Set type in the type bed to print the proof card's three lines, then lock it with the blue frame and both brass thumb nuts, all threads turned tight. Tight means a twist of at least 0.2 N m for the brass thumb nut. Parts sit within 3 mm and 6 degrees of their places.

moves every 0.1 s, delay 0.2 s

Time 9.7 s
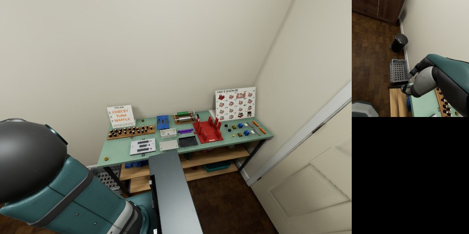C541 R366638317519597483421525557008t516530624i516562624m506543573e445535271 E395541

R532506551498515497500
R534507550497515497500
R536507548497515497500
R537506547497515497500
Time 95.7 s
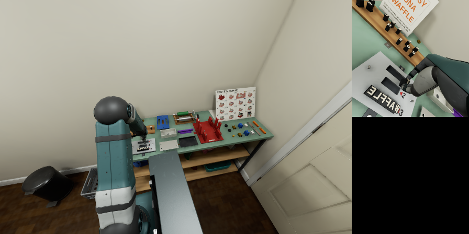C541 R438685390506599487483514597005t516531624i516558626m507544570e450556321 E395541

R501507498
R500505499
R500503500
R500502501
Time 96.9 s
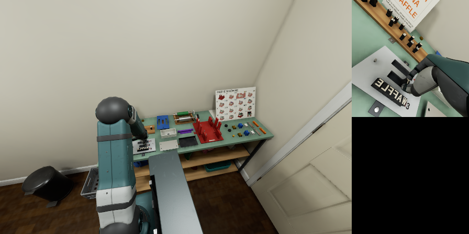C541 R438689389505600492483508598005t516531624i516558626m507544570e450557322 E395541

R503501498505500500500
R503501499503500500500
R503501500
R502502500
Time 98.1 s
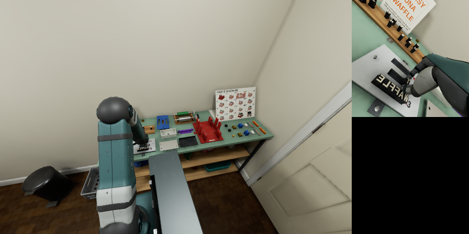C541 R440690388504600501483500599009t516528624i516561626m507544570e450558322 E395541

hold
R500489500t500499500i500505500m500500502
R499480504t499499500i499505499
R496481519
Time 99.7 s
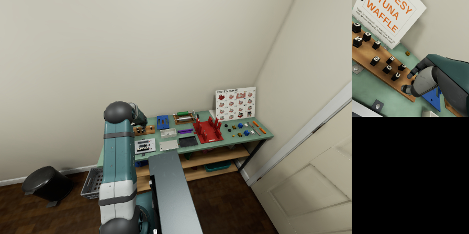C541 R432682421501600500486500599011t515528624i515566625m506543574e448567331 E395541

R487503504500498500500
R484505505500497500500
R486507504
R491509502500499500500
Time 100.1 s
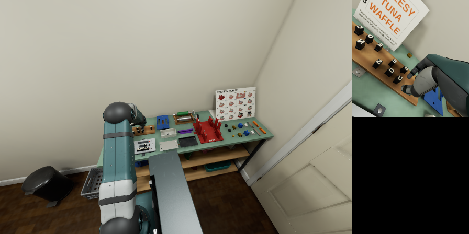C541 R428683422501600500483500599011t515528624i515566625m506543574e446569332 E395541

R496510501
R499510500
R500508500
R500505500
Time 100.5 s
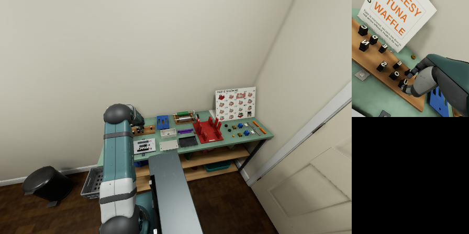C541 R425687423501600500482500598011t515528624i515566625m506543574e445572334 E395541

hold
hold
Rt500505500i500496500
hold
Rt500505500i500496500
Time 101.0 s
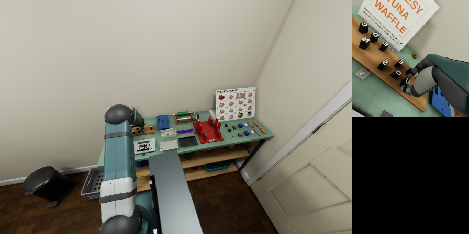C541 R425689423501600500482500598011t515528624i515566625m506543574e445573334 E395541

Rt500505500i501495500
hold
Rt500502499i500498499
Rt500502499i500498499m500500498
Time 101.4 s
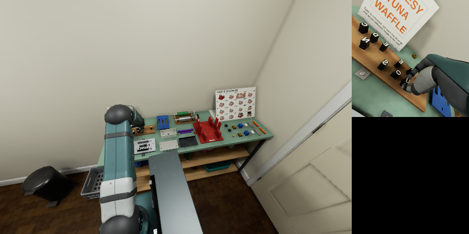C541 R425689423501600500482500598004t515533625i516561626m506543574e445573334 E395541

Rm500500497
Rt500504499i500497499
Rm500500497
hold
R500498500
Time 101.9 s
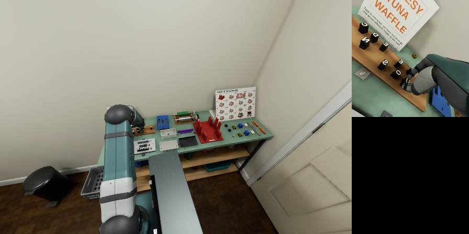C541 R425689423501600500482500598004t515533624i515561625m506544571e445573334 E395541

R500489500
R501480497
R505479484
R509484470
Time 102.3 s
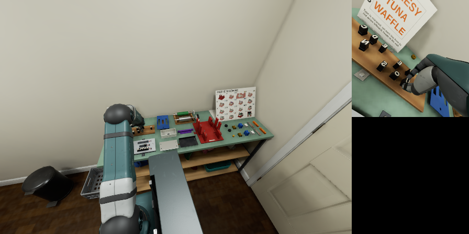C541 R425684422501600500482500598004t515533624i515561625m506544570e445570332 E395541

R511494464500501500500
R511502464
R509505472
R506504482
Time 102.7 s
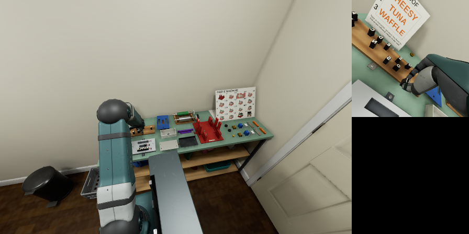C541 R430681408501600501483499599004t515533624i515561625m506544570e447560325 E395541

R503503491
hold
R500500500
hold
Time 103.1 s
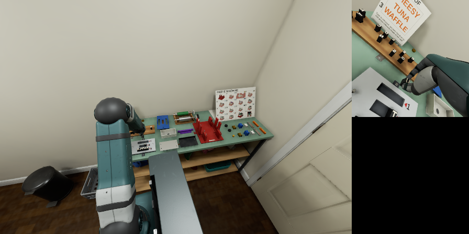C541 R431682403501600500483500599004t515533624i515561625m506544570e448559323 E395541

R500500499499500500500
R501501491497500500500
R503502481495499499500
R504503472492499498500
R505505468491499498500
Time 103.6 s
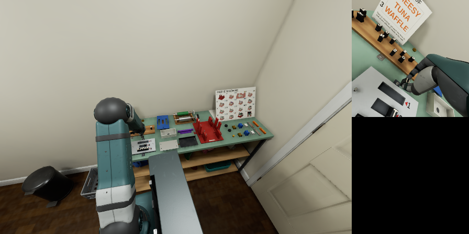C541 R432682400501600497483503599004t515533624i515561625m506544570e448557322 E395541

R504507474492499498500
R503508484493499498500
R501508493
R500506498
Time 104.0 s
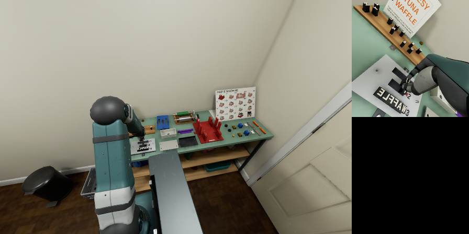C541 R434685388504599486482515597004t515533624i515561625m506544570e448556320 E395541

R500504500
R500504500
R500503501
hold
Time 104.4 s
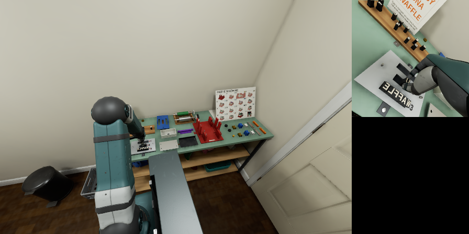C541 R434687387505599484481517597004t515533624i515561625m506544570e448557321 E395541

R500500501
R499500501
R500501500504500501500
R500501498507500501500
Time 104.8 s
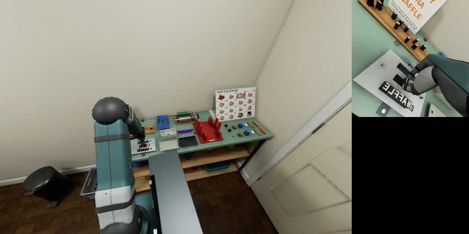C541 R434688388505599483481517597004t515533624i515561625m506544570e448557322 E395541

R501501496509500501500
R501501496509500502500
R501501497507500501500
R502501498505500501500
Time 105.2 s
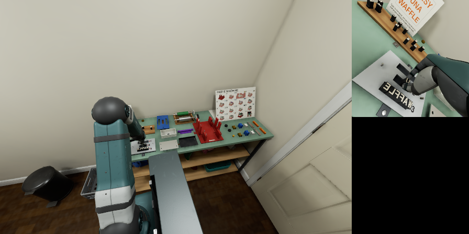C541 R434689387503600494481507598004t515533624i515561625m506544570e448556321 E395541

R503501499503500500500
R503501500
R503500501
R503500500
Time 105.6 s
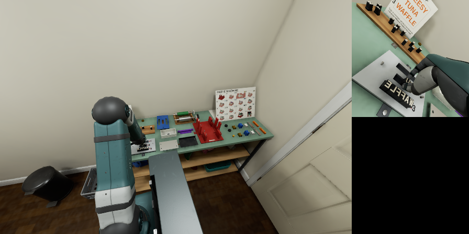C541 R435689386503600501481500598004t515533624i515561625m506544570e448557321 E395541

R502501500
R500502500t501503500i500498500
R499502501t500501500i500499500
Rt500499500i500501500
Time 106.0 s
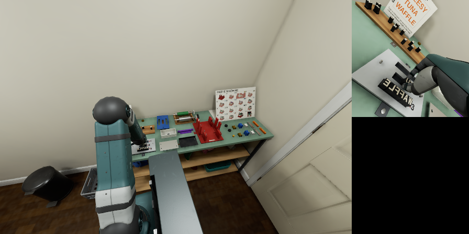C541 R436689387503600501481500598004t515533624i515561625m506544570e449557322 E395541

R500500501t500498500i500502500
hold
hold
hold
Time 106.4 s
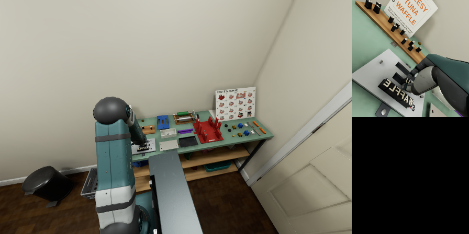C541 R435690387503600501481500598006t515531625i516562625m506544570e448557322 E395541

hold
R499488501t500498500i500502500
R495478504500499500500
R481481515500496500500t500497500m500500501
R466490527500494500500m500500502
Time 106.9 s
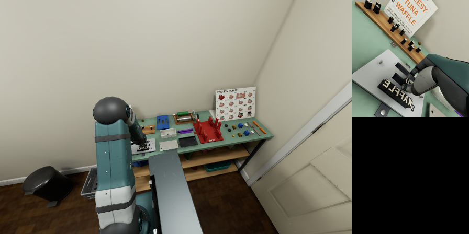C541 R435686387503600501481500598008t515530625i516564626m506544570e449554319 E395541

R458497533500493500500
R456499533500493500500i499501500m500500502
R456499533500494501500m500500502
R457499533500495501500m500500502
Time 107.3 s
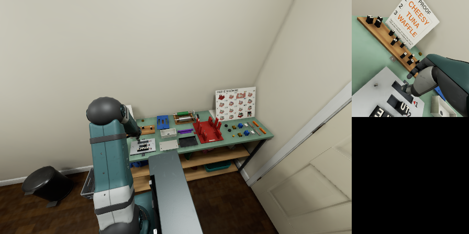C541 R421682399503600501472500596011t515528625i516565626m506544572e442559322 E395541

R459499531500495501500
R462499528501496501500m500500501
R471499521501497501500
R481499514501498500500
